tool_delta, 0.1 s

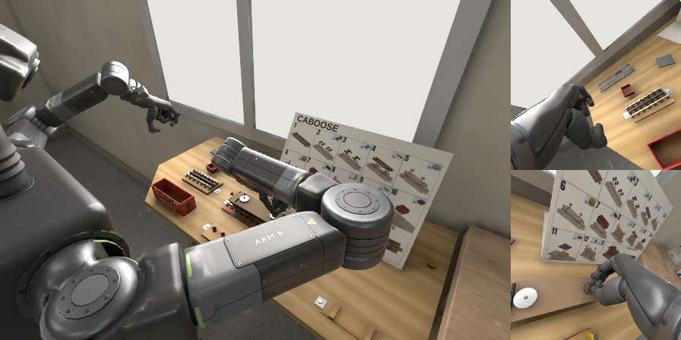R 35 504 542, 1 100 -1, 97 -1 26, 0, tips 10 41 122, 23 53 124, 6 54 123, -10 43 56, -22 42 51. L -320 388 825, 0 100 0, -65 0 -76, 23, tips 17 -20 106, 17 -74 107, 6 -44 74, -10 -40 66, -21 -39 59. Base. Camera 586, -2 56 82, 100 3 0

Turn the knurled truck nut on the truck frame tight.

R499499499500500501507t505491501i501509501m500509502r500498506l501498506 L500500501500500500501t500501500i500500500m500500500r500500499l500500500 B500500500
